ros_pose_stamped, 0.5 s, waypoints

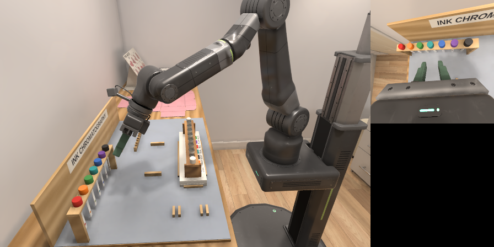R 665 228 179, 51 22 -83, 10 -98 -20, 30. Base. Camera 479 782 539, -2 -89 -46, -100 3 -3
pose: {position: {x: 0.6652, y: 0.2283, z: 0.1793}, orientation: {x: -0.956, y: -0.020, z: -0.272, w: 0.109}}
gripper: {position: 0.0297}
base: {forward: 0.0000, left: 0.0000, turn_left: 0.000}

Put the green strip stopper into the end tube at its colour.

pose: {position: {x: 0.7232, y: 0.2898, z: 0.1661}, orientation: {x: -0.981, y: 0.003, z: -0.196, w: 0.000}}
base: {forward: 0.0000, left: -0.0002, turn_left: 0.000}
